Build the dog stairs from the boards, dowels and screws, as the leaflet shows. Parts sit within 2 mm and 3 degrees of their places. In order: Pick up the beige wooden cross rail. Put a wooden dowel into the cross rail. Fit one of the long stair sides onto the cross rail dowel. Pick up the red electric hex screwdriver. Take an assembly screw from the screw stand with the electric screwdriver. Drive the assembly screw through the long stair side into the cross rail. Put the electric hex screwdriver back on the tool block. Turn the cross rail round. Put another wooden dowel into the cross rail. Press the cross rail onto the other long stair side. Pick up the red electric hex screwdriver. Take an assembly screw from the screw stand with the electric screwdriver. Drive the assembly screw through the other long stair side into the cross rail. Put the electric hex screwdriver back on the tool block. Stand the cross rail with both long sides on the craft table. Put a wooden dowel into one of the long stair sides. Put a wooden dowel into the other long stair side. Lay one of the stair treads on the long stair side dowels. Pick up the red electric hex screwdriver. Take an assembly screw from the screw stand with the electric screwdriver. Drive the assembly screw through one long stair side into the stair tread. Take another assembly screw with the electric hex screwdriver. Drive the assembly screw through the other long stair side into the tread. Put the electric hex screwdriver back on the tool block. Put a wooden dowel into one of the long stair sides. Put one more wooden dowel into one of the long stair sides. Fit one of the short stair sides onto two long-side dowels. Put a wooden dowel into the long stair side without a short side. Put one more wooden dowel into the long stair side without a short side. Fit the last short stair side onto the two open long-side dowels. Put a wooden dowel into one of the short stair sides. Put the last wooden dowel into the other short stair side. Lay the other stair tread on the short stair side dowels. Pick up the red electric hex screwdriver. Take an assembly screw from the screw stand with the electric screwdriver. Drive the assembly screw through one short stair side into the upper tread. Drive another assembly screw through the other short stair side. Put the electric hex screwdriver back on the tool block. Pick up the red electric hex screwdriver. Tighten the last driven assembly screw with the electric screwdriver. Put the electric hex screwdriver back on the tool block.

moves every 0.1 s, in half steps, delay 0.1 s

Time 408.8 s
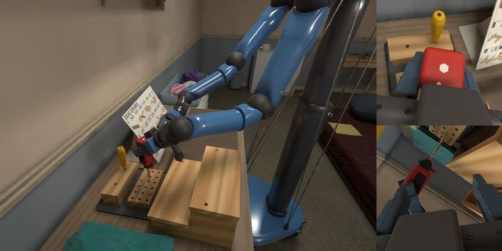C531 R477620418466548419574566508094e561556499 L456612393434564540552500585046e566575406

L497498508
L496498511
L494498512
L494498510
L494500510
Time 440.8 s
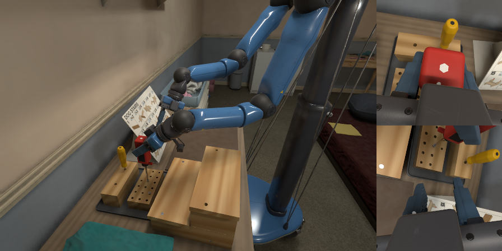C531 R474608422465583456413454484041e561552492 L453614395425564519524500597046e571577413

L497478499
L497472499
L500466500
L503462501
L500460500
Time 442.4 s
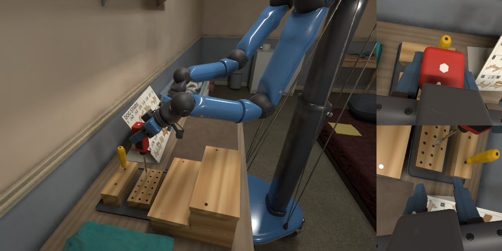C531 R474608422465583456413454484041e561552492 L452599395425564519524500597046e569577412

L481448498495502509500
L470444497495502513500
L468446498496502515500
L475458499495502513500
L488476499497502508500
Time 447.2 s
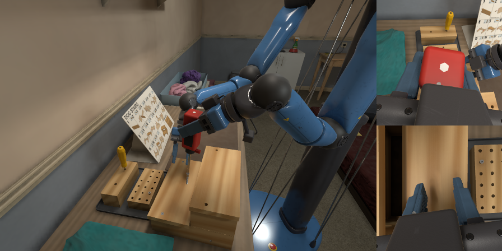C531 R493626390486585449401491511041e569563458 L500568364427558536546503589046e604578369

R494542561498520486500 L548472601499532498500
R496546533499512494500 L556476598499532498500
R500530513 L560480593498532496500
L566482591500534496500
R500498500500500500500 L571486588499534494500
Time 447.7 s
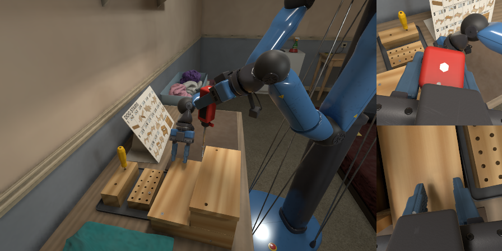C531 R491636402487585449403500525041e569565464 L516562394444561557572502569046e607579374

L570496582497532495500
L552514557498522496500
L530528530500512496500
R502500499 L513522509501506497500
L504508500
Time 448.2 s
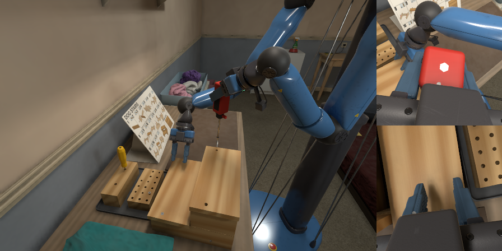C531 R491636402487585448403500525041e569565464 L527565407457563564583500556046e612580377

hold
L500498500
hold
hold
R501498502
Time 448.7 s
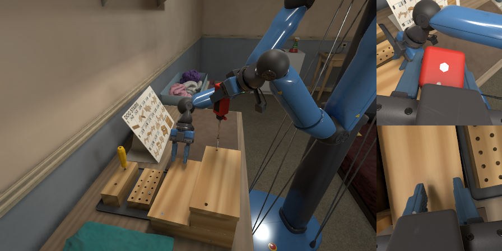C531 R491636402487585448403500525041e569565464 L527566407457563565583500556046e613580377

R501498502
R501498502
hold
hold
R503516501 L502508504
R505532502 L501518506
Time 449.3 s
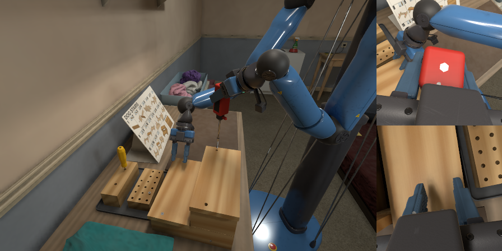C531 R491636402487585448403500525041e569565464 L527566407457563564583500556046e613580377

R504534503 L500520504
R501526502500502500500 L500518500
R500522500 L501516497
R502520499 L502514499
L502516499
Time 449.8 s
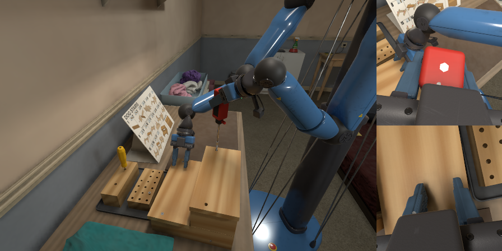C531 R491643402486584448403500525040e566563463 L527571407457563565583500556046e617581378

R504516500 L499518498
L496516497
L495514498
hold
hold
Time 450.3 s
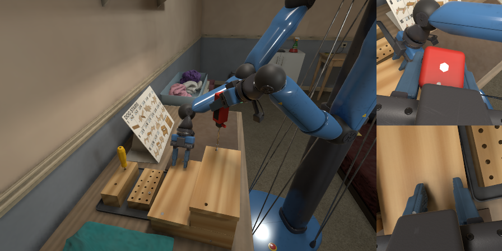C531 R491643402486584448403500525040e566562463 L527574408456563565583500556046e619581378

hold
L497510499
hold
L498510501
L498516501
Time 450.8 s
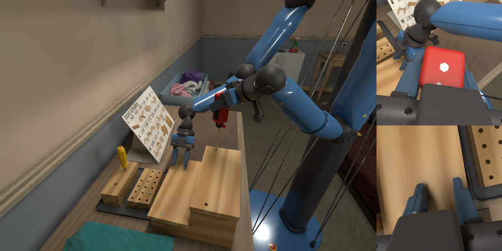C531 R491643402486584448403500526040e566563463 L527575407456563564583501556046e619581378

L497520499
L497520499
L498520501
L496520502
L496520502
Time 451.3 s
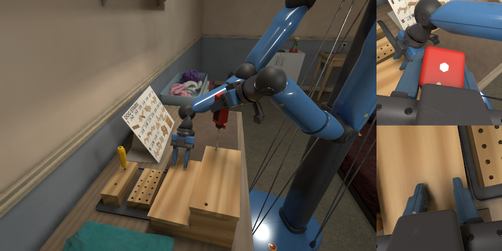C531 R491643402486584448403500526040e566562463 L527575407455562564582501557046e620581378

L496520502
L498522501
hold
hold
L496522500
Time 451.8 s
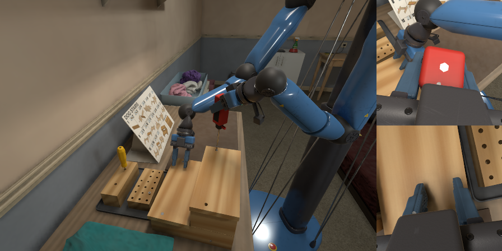C531 R491643402486584448403500526040e566562463 L527576407455562564582501557046e621581378

hold
L496522502
hold
L498522501
hold
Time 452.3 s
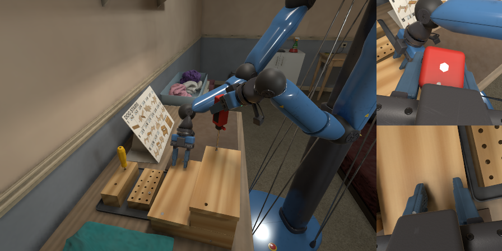C531 R491643402486584448403500526040e566562463 L527577407455562564582501557046e621581378

L496522502
L496522502
L496522502
L498522501
L498522501
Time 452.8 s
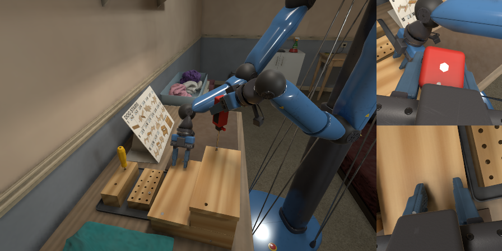C531 R491643402486584448403500526040e566562463 L527578407455562564582501557046e622581378

L498522501
L496522502
L496522502
L496524502
hold
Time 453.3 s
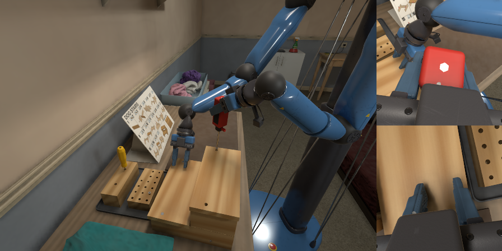C531 R491643402486584448403500526040e566562463 L527578407455562564582501558046e622581378

L499524503
hold
L498524501
L496524502
L496524502
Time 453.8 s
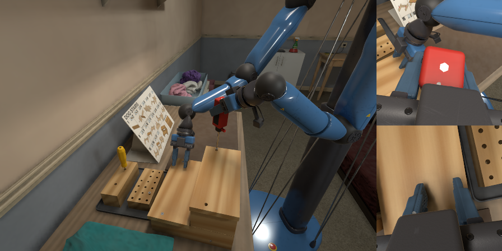C531 R491643402486584448403500526040e566562463 L527579407454562563581501558046e623581378

L499524503
L499526503
hold
L496526502
L496526502
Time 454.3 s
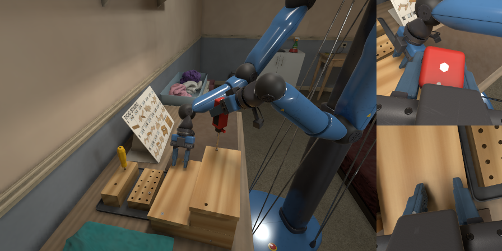C531 R491643402486584448403499526040e566562463 L527580407454562563581501558046e623581378

L499526503
L499526503
L497528504
hold
L497528504
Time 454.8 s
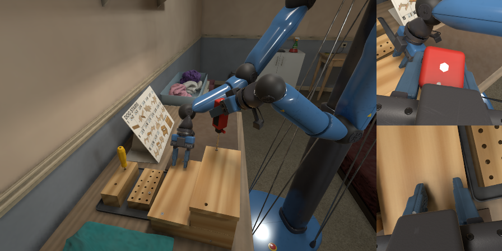C531 R491643402486584448403499526040e566562463 L527580407454562563581501558046e624581378

hold
L498528501
L498528501
L497528504
hold
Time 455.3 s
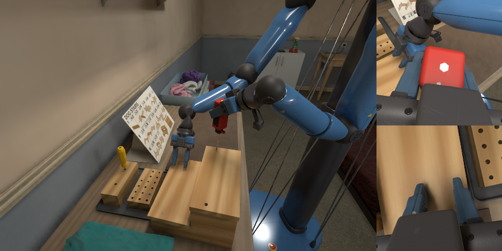C531 R491643402486584448403499526040e566562463 L527581407453562563581501559046e624581378

hold
hold
hold
hold
hold
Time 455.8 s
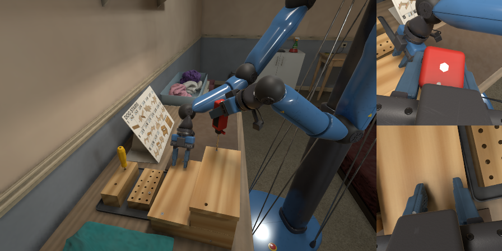C531 R491643402486584448403500526040e566562463 L527582407454562563581501559046e624581378

L499522503
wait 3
L499524503
L499528503
hold
hold
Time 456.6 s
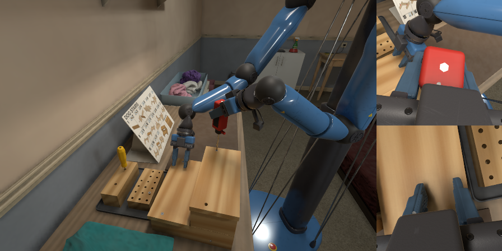C531 R491643402486584448403499526040e566562463 L527582407453562563580501560046e625581378

hold
L497508504
L497490504
L499486503
hold
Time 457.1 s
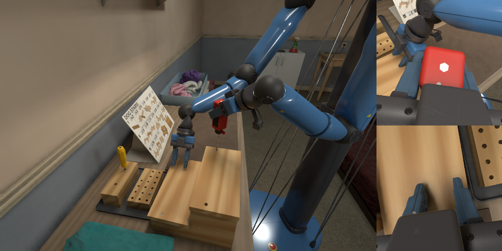C531 R491643402486584448403500526041e567563463 L527582407454564562581501559046e624582378

hold
hold
R505496502 L502464504
R505478502 L502444504
R500460500 L500446500
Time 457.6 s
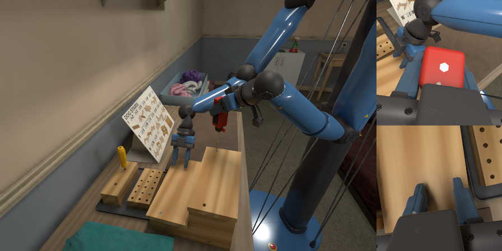C531 R492642402487585449403500526041e567564463 L527577407456564564583500556046e622581378

R502460499 L500456500
R503474501 L503472501
hold
hold
hold
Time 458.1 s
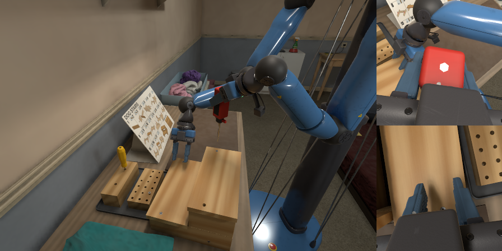C531 R492636402487585449403500525041e570566465 L527569407457563564583500556046e615581377

hold
hold
R499500498
hold
hold
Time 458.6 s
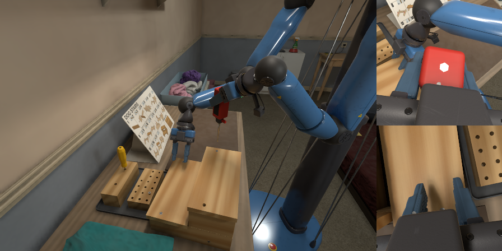C531 R492636402486585449403500525041e570566465 L527570407457563564583500556046e616581377

hold
B502496496
B506486485
B512473470
B517461457
B520452448
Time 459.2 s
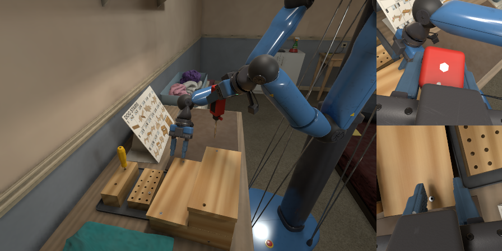C531 R488635413484585450405499530041e568566474 L524569416460562567586500552046e610581384

B521448444
B521449445
B518456450
B514466461
B509479475
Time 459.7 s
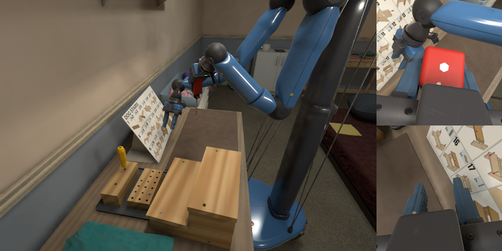C531 R473636474475584453412501548041e565566514 L509570471475564573594500533046e588581418

hold
hold
hold
hold
hold
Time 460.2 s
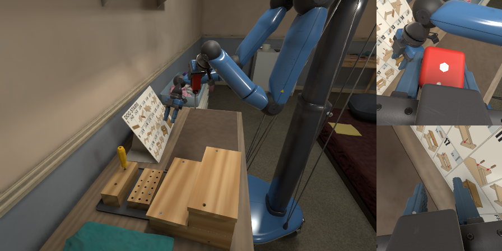C531 R473636484472585455415500552041e566566522 L509570479477563574596500529046e585581425

hold
L501498506
hold
hold
R501498493500502500500 L497498490500498500500
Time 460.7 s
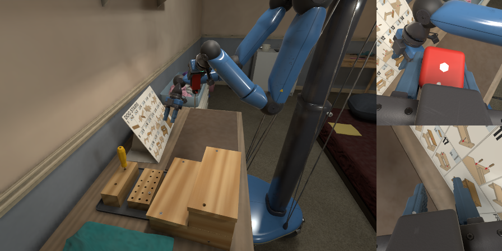C531 R473636485472585454415500552041e566566522 L508570480477563574596500529046e585581425

R499496485494508496500 L475506481502490499500
R497492475489516492500 L450514471502482499500
R494488465486522489500 L433520457502476499500
R495488458482526486500 L422524444502470499500
R495488453480528485500 L421526433504468498500
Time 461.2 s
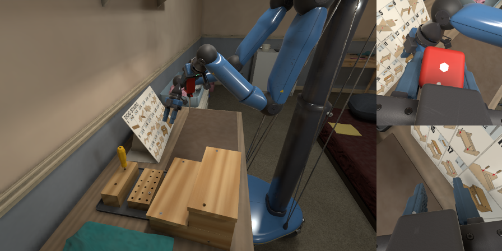C531 R472634478471582451423510563041e565565520 L496573472467562571590498543046e582580424

R496486451480528485500 L425526427502468499500
R497484453481528484500 L432526424502468499500
R499484456481526484500 L439526423502470499500
R499484456481526484500 L441528419500470500500
R499484456481526484500 L444528416500470500500
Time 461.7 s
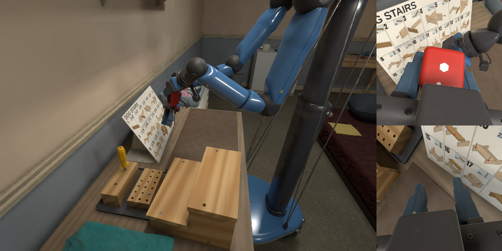C531 R471630465470577444445533576041e564563516 L477581451449561560574496567046e579580421

R501484455481524483500 L450530413499470498500
R500486458481524483500 L454530409497470499500
R501484455481524483500 L460530406498472501500
R502484457480524481500 L464528406498472501500
R502484457480524481500 L470528406498472501500
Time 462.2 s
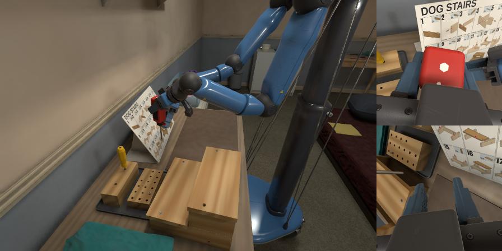C531 R471627454468573439468553579041e563562513 L465589429436562546556496583046e576579419

R504484458482524480500 L476530403497472499500
R504484458482524480500 L479532401497472499500
R504482458480522481500 L483530400497472499500
R505484460481522478500 L490528401497472499500
R505484460481522478500 L496530400497474499500
